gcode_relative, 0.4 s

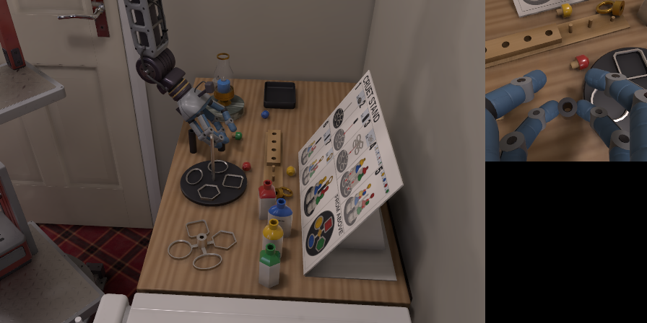R 436 523 76, 66 28 -70, 40 -92 0, 36, tips 18 -26 147, 18 26 147, -18 16 150, -18 -14 150. Base. Camera 1194 -199 827, -54 56 -62, 72 69 0

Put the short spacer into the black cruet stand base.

G91 G1 X13.6 Y-53.9 Z76.5 A-0.3 B1.4 C5.4 S35.8
